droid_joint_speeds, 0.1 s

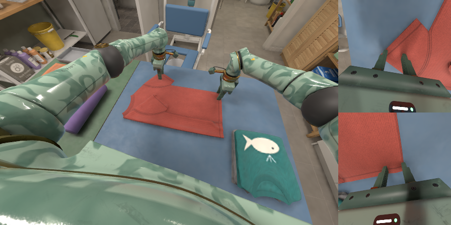R joints 88 11 -99 50 -118 90 -82, 613 -112 814, 0 0 -100, 99 12 0, 37. L joints 84 15 -84 30 108 -94 -40, 658 247 814, 0 0 -100, -99 -12 0, 38. Torso joints 284. Base. Camera 150 21 1302, 47 16 -87, 32 -95 0

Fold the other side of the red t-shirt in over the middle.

[0.00, 0.01, 0.00, 0.01, 0.00, 0.00, 0.00, 0.69, -0.01, 0.09, -0.01, 0.21, 0.00, -0.01, 0.12, 0.69, 0.000, 0.000, 0.000, 0.00]
